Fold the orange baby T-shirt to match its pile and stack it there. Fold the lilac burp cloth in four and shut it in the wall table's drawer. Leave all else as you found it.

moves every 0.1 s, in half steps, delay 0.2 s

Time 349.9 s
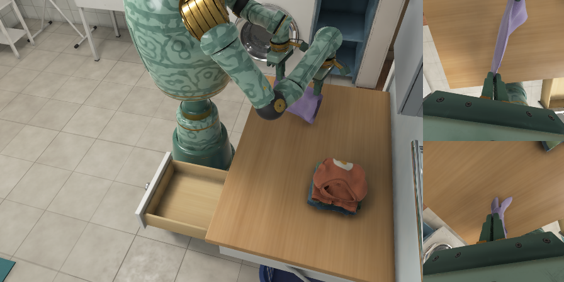C547 R579708498501600502437502422003e529675448 L549708522509599495438502422004e517668590

R483494521502524499500 L505496542500522497500
R483494523500524497500 L504496545502524499500
R482496526500526497500 L507496545502526499500
R481496528502526499500 L508496547502526499500
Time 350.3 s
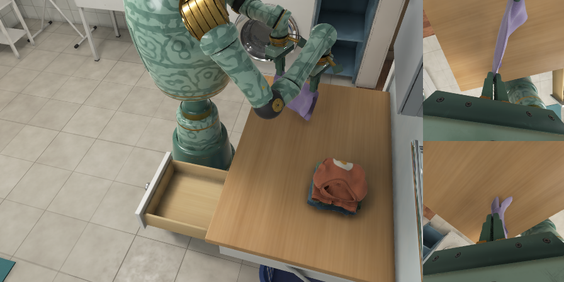C547 R575707502503600502426504433003e527677451 L550707530510599494427503432004e516667599

R479496529502526499500 L508496547504526499500
R476496528503528498500 L508496547506526498500
R478498527504526499500 L507498545505526496500
R479498529504526499500 L507498542503526498500
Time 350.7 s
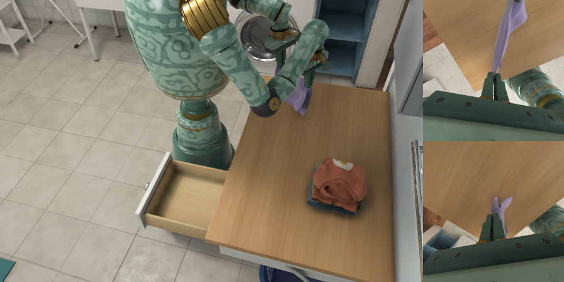C547 R571706508505600503415506448003e524679455 L552707540510599494415505447004e515665607

R481498528503524498500 L507498538504524499500
R481498525503522498500 L507498535504522499500
R483498523504520499500 L507498532503520498500
R485498519504518499500 L506500528503516498500
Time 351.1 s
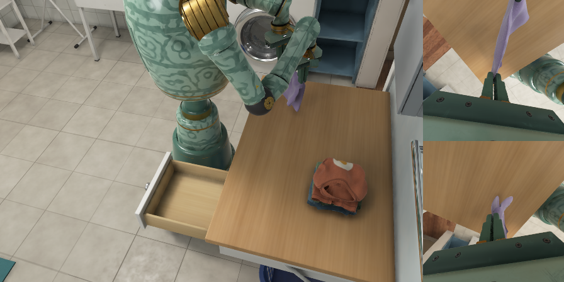C547 R567706514507600505407508465003e521681460 L554706548510599495407508464004e513664613

R486498518503516498500 L507500525503516498500
R488498517503514498500e490504510 L506498524503514498500
R488500517502512499500 L505498519503514498500
R492500509502508499500 L503500513
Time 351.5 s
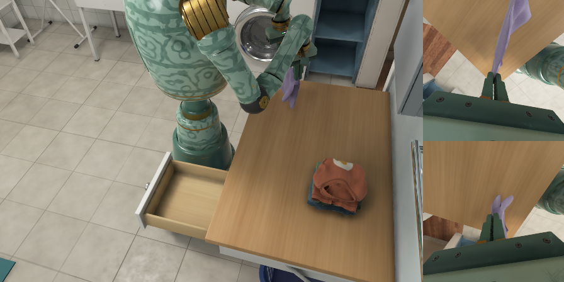C547 R564706518509599507403510478003e518683463 L555706554511599496403510476004e511663617

R495500504
hold
hold
hold
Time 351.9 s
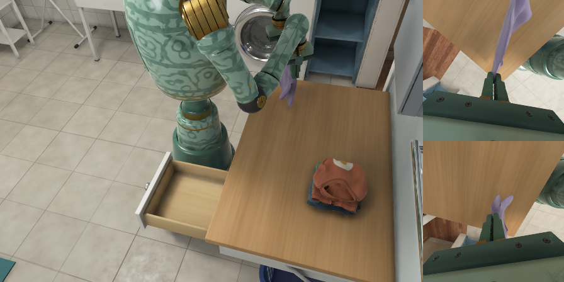C547 R563706520510599507402511482003e517683464 L556706557511599496402510481004e511662618

B499500499
B492502493
B482505483
B471509473
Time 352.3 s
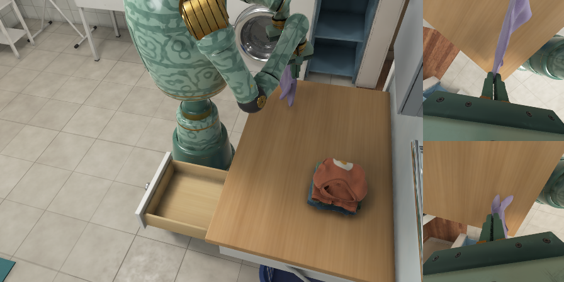C547 R563706520510599507402511482003e515683464 L556706556511599496402510481004e510662618

B462512464
B453515455
B446518449
L497498500 B442520445
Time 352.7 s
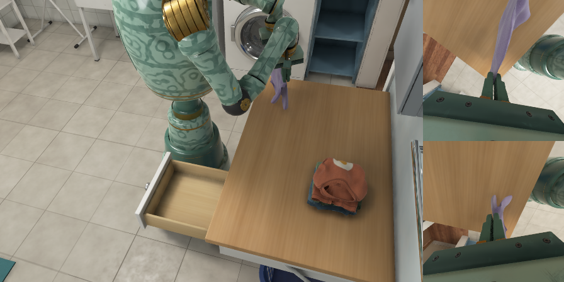C547 R549706513510599506401511491003e493683462 L545706550511599496401510489004e504662615

B439521442
B438521441
B439520443
B443519446
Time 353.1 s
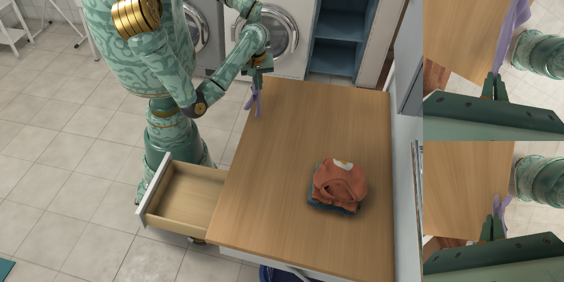C547 R520706505512599505401511507003e457683463 L523706541510599494401510506004e493662612

B448517450
B455514457
B463511466
B473508475
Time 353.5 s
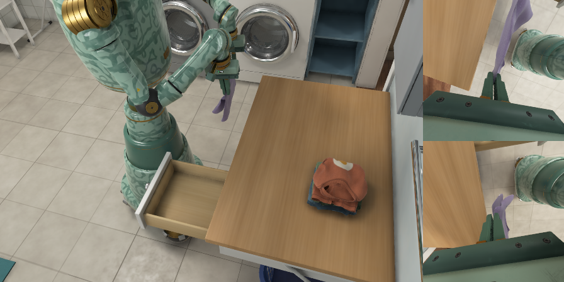C547 R493706501512599503403511522003e426683468 L501706537509599492403511521004e483662611

B484505485
B494501494
B499495500
B501487501
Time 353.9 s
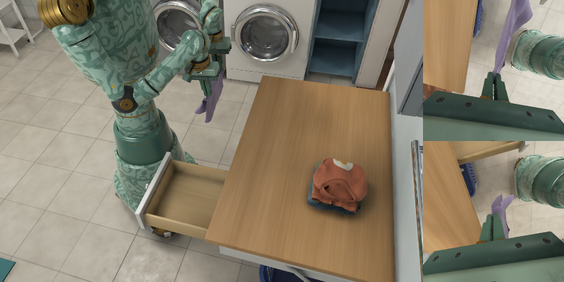C547 R481706500513599502405512529003e415683471 L491706536509599492404511527004e479662611

B501479500
B500472500
B500466500
B501460500
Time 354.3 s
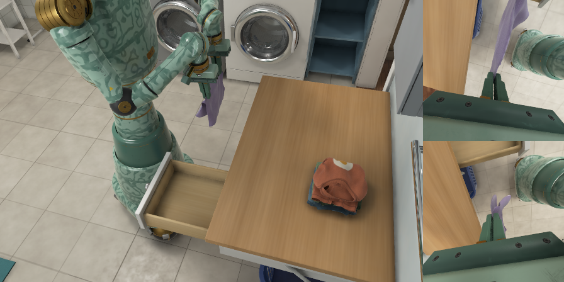C547 R480706494512599502405511529003e413683464 L490706530508599492404510527004e477662603

B501454500
B500450500
B500446499
B500444499
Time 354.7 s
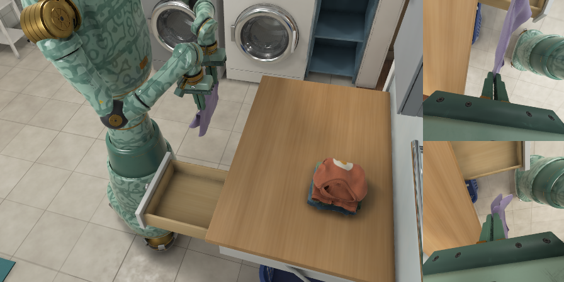C547 R475706477512599502405511529003e408683446 L485706513508599492404510527004e472662585

B500443500
B500442500
B500443499
B500445499
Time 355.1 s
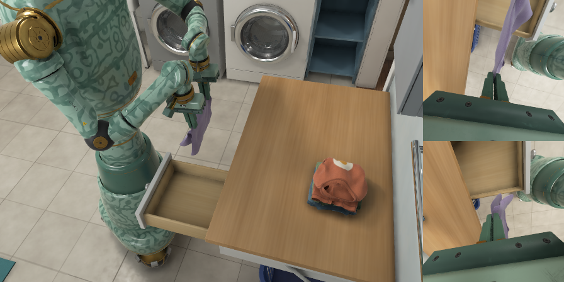C547 R468706454512599502405511529003e401683423 L478706490509599492404510527004e465662562

B500448500
B500452500
B500457500
B500463499
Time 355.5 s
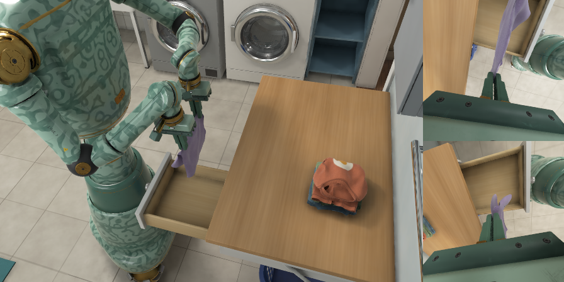C547 R462706432512599502405511529003e394683401 L472706467509599492404510527004e459662541

B500469499
B500476500
B500483500
B500492500
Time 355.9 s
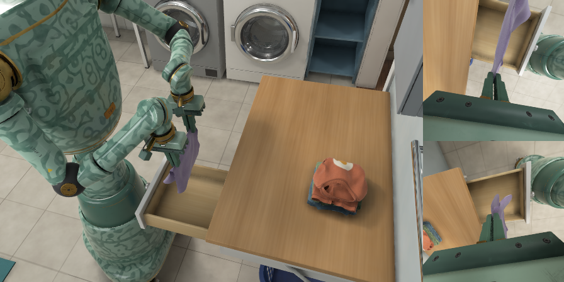C547 R457706418512599502405511529003e390683389 L468706453509599492404510527004e455662528

hold
hold
hold
hold
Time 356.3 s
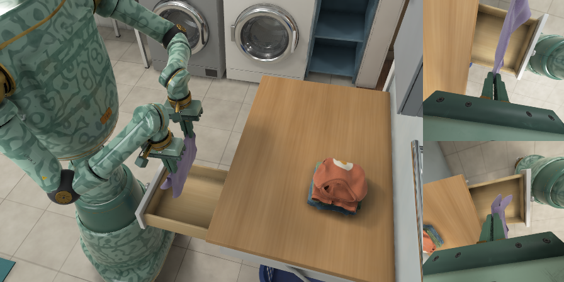C547 R456706415512599502405511529003e390683387 L467706450509599492404510527004e455662526

hold
hold
hold
hold
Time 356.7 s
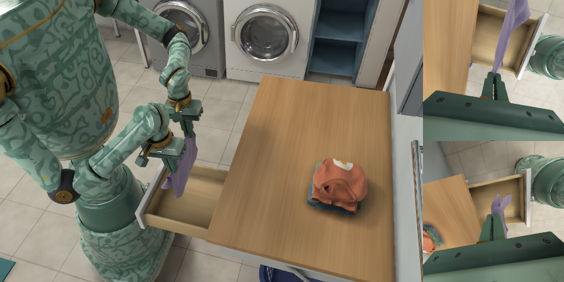C547 R456706415512599502405511529003e390683387 L467706450509599492404510527004e455662526

hold
hold
hold
hold
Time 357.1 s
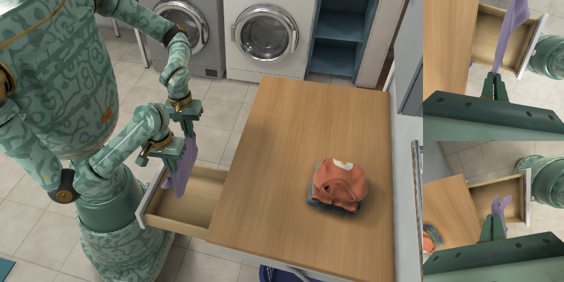C547 R456706415512599502405511529003e390683387 L467706450509599492404510527004e455662526

hold
hold
hold
hold
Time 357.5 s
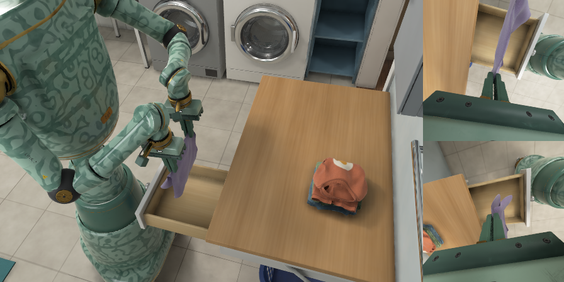C547 R457706415512599502405511529003e390683387 L467706450509599492404510527004e455662526

hold
hold
hold
hold
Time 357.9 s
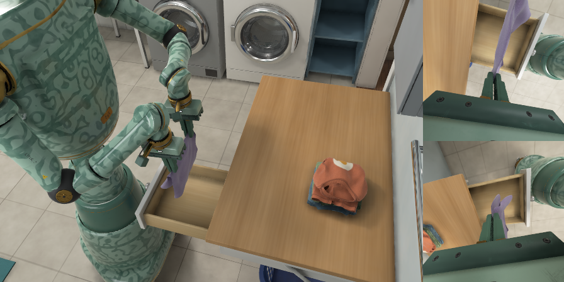C547 R457706415512599502405511529003e390683387 L467706450509599492404510527004e455662526

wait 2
R500504500 L500504500e506498501
R500516500e502516499 L500516500e518496504
R498532501e502532496 L500530500e526504505
R500544500e500544500 L498544501e526514505
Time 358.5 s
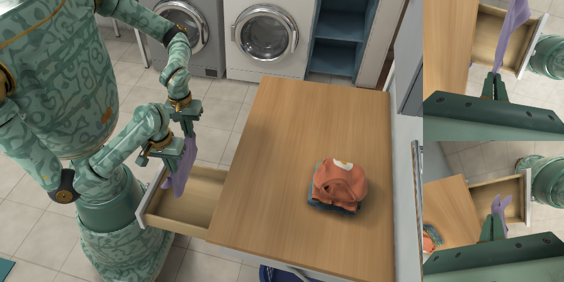C547 R457707415512599502405511529003e390684387 L467707450509599492404511527004e456662526

R500554500e495550506 L498556501e522522503
R500550500e498548504 L500550500e520526502
R498544501e502546499 L500544500e518528501
R499542498e504544495 L500540500e518528501
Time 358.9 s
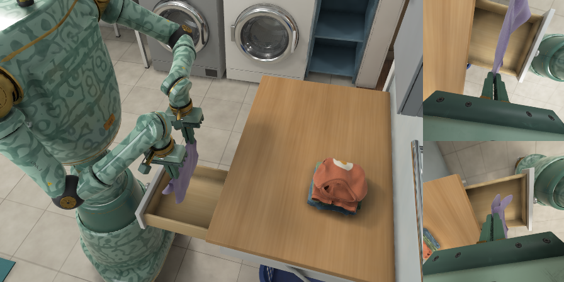C547 R457717415512599502405511529003e389694387 L467717450509599492404510527004e461666527

R499542498e504544495 L500540500e517528499
R498540501e505544494 L498540501e520528500
R498538501e508544491 L498538501e522524498
R500530500e515540481 L500530500e526520498
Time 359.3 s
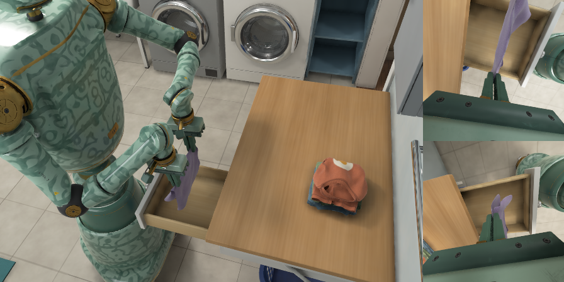C547 R457726415512599502405511529003e390704386 L467726450509599492404511527004e465672527

Re515524483 Le520504497
hold
L498498501
hold
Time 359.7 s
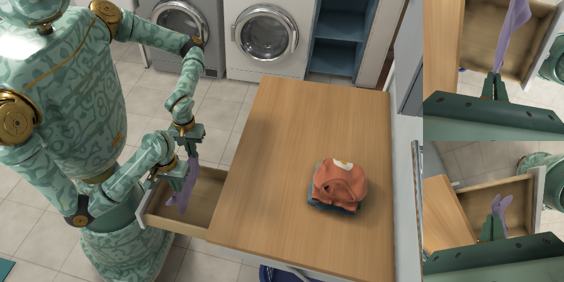C547 R457731415512599502405511529003e392709383 L467731450509599492404511527004e469674526

hold
hold
R493504501 L494502499
R486506501 L487504500
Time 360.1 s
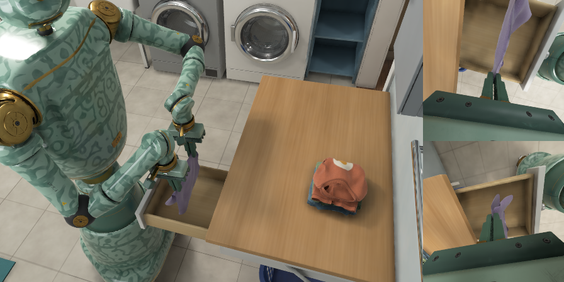C547 R457731415512599502405511529003e392709384 L467731450509599492404510527004e469674527

R482506499501500502500 L481506502501502502500
R480508500 L481506502
R477510503500500503500 L478508502
R475510504500500503500 L474510502
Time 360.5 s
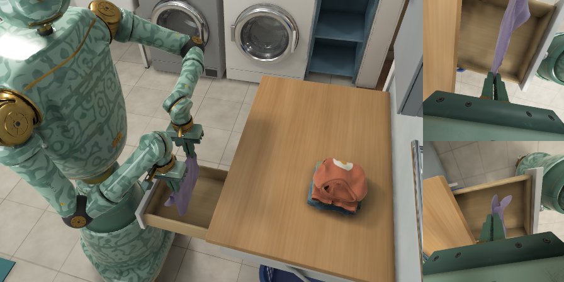C547 R454732415512599502405511529003e389710384 L464732451508599492404510528004e468675526

R474510505 L474512505501500502500
R472512506501500502500 L472512506
R472514506 L473512508
R475512507 L475512507
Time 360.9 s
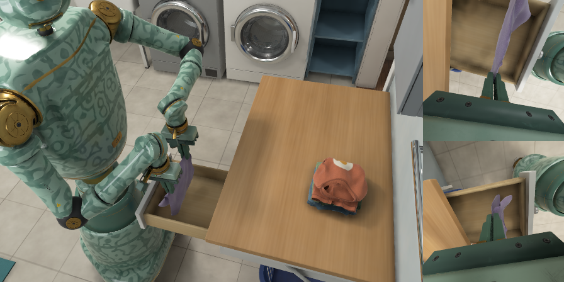C547 R449734416510599503405509529003e384711384 L459735451507599493404509528004e467677526

R478510507 L478510507
R479510506 L479510506
R482510506e483502501 L484508505
R485508504e488502497 L485506504
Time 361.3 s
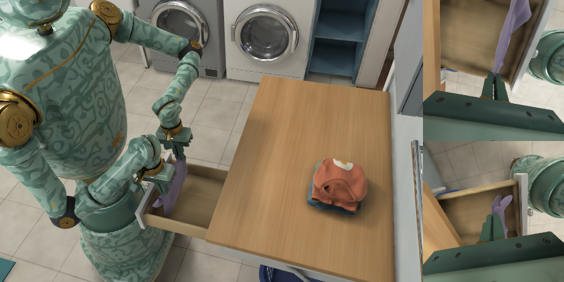C547 R444737417510599503405509529003e378713386 L454737453507599493404509528004e466679527

Re493500501 L490504503
hold
hold
R498500501
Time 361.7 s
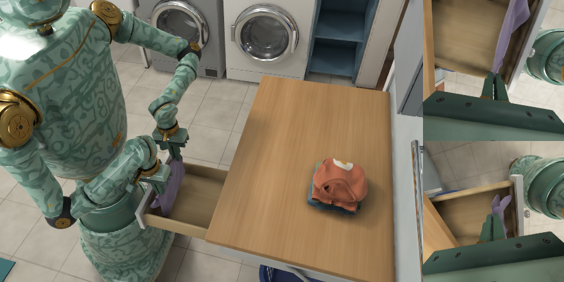C547 R441738418510599503405509529003e376713386 L452738453507599493404509528004e465680527

hold
hold
hold
hold
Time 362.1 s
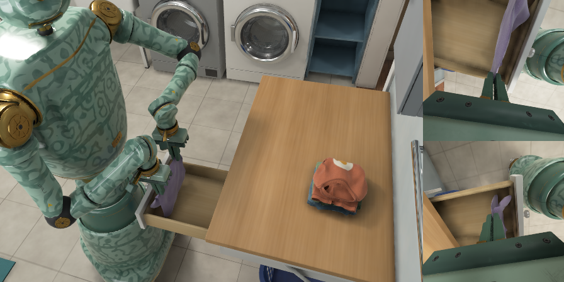C547 R441738418510599503405509529003e376713386 L452738453507599493404509528004e465680527

hold
hold
hold
hold
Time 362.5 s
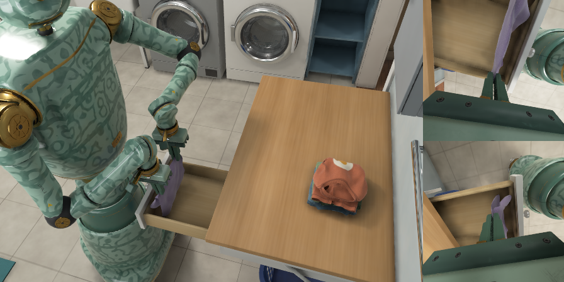C547 R441738418510599503405509529003e376713386 L452738453507599493404509528004e465680527

hold
hold
hold
hold
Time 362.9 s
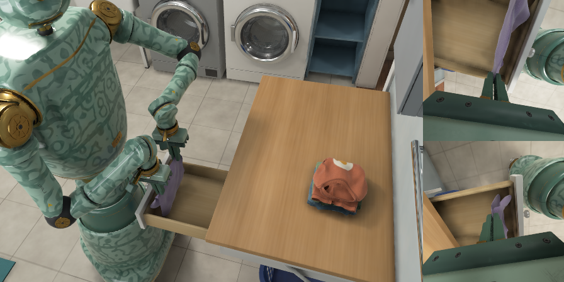C547 R441738418510599503405509529003e376713386 L452738453507599493404509528004e465680527

hold
hold
hold
hold
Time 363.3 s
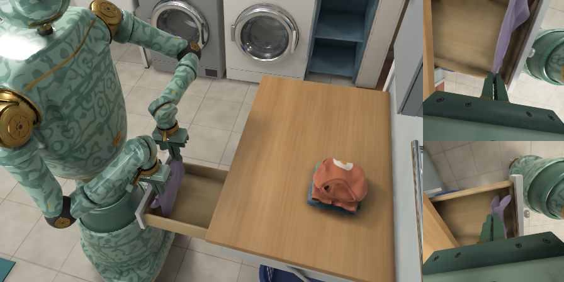C547 R441738418510599503405509529003e376713386 L452738453507599493404509528004e465680527

hold
hold
hold
hold
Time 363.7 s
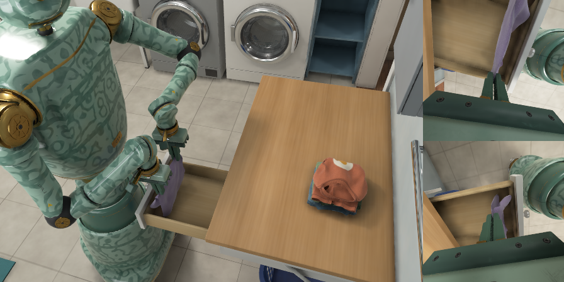C547 R441738418510599503405509529003e376713386 L452738453507599493404509528004e465680527

hold
R502508499 L503508500
R503516500 L504516499
R504520499 L506520498
R506520498 L506520498
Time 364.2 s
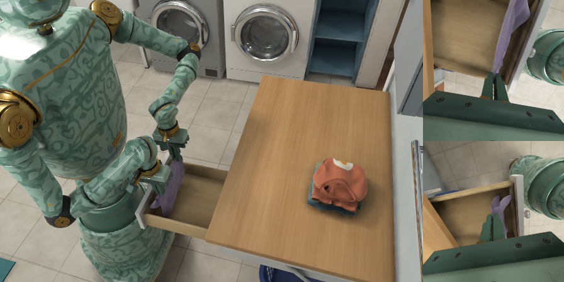C547 R442740418510599503405508529003e375713388 L452740453507600493404509528004e464681527

R509520498 L509520498498502501500
R513520497500500500500 L513520497
R516520495 L518520494
R522520493 L521520491501500502500
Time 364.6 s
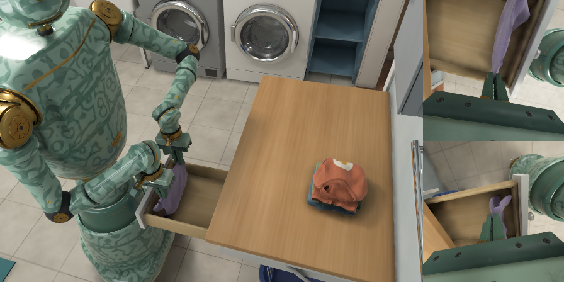C547 R444745418509600503405508529003e374714392 L454745453506600492404508528004e463682527

R524522492500500503500 L524522492
R525524490 L525524493
R525524493 L526526495
R527526492e511500514 L527526492
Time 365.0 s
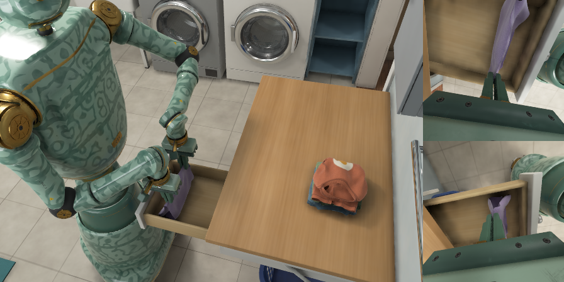C547 R449750416507600503404506528003e376714395 L459750451505600493404507528004e463684526

R527528492e513498513 L527528492
R527530492e513498513 L527530492
R525530493 L525530493
R525530490 L524530492
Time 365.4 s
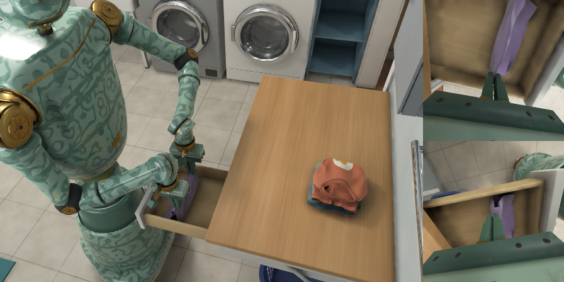C547 R454756414507600503404506528003e380713398 L465756449505600493404507528004e462685523

R524526492499502496500 L524528492498500497500
R522526493498502494500 L524526492
R521526494498500494500 L521524494499500496500
R521524494499500496500 L521524494498500494500
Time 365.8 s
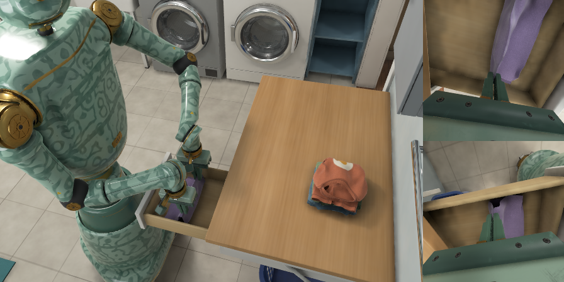C547 R460762413509600502405508529003e382713402 L470762448506600492404508528004e461687521

R518522494499500496500e509498498 L519522495498500494500
R515518496499500496500e507498492 L516520495499500496500
R515518496499500496500e506498495 L514518495499500496500
R514516495499502496500 L512516496
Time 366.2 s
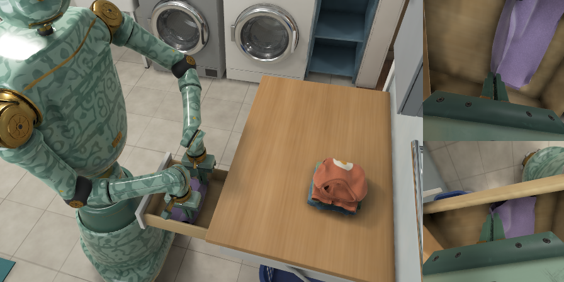C547 R464767412512599502405511529003e384712402 L474767447509599492405511528004e459689518

R512516496 L513516497498500497500
R510514497499500496500 L512514499
R506510498 L506508498
hold
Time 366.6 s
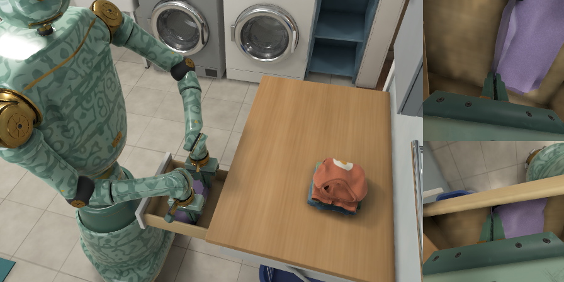C547 R467770411515599501405514529003e386712403 L477770446511599490405513528004e459690517

hold
L500500500502500499500
hold
hold
hold
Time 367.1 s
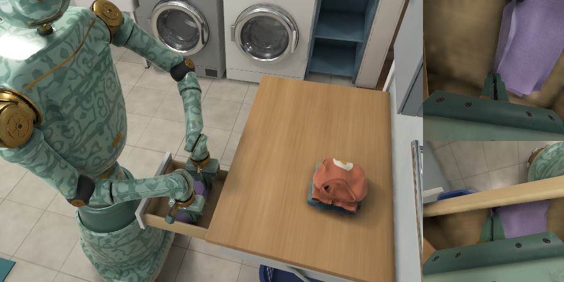C547 R467771411515599501405514529003e386712403 L477771446511599491405513528004e459690516

R502500499500500500510 L501502502499500498510
R502502496499500498520 L501502502499500496519
R503502498 L500502500
R502500499498500497509 L502500499499500496509
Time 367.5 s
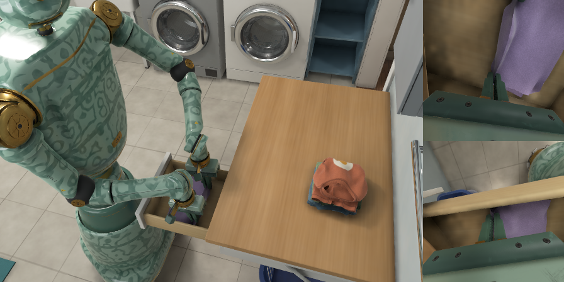C547 R467771410515599501405514529022e386712403 L478771446512599491405514528023e458690517

R503498498e498502494
R503498500498500497510e499502488 L502498499499498496510
R504496499499500496500 L503496498
R503492500 L503494498499500496500
